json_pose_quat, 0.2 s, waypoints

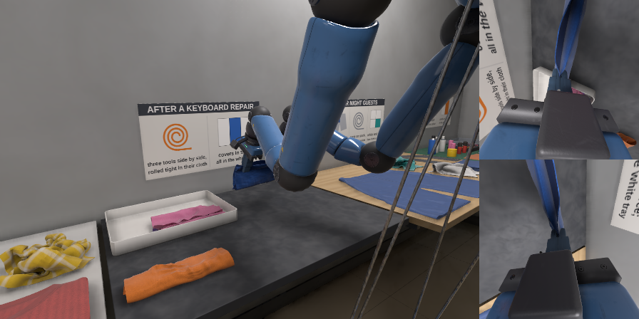R 639 -101 161, 47 -1 -89, 89 -1 47, 4. L 640 48 160, 46 -1 -89, -89 1 -46, 4. Base. Camera -174 560 388, 84 -50 -20, -52 -85 -4
{"right": {"position": [0.639, -0.101, 0.161], "rotation": [0.171, 0.690, 0.683, 0.168], "gripper": 0.004}, "left": {"position": [0.640, 0.048, 0.160], "rotation": [0.168, -0.681, 0.692, -0.170], "gripper": 0.004}, "base": [0.000, 0.000, 0.000]}

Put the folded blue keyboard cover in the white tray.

{"right": {"position": [0.666, -0.073, 0.162], "rotation": [0.172, 0.690, 0.683, 0.170]}, "left": {"position": [0.667, 0.076, 0.161], "rotation": [0.170, -0.681, 0.692, -0.171]}}
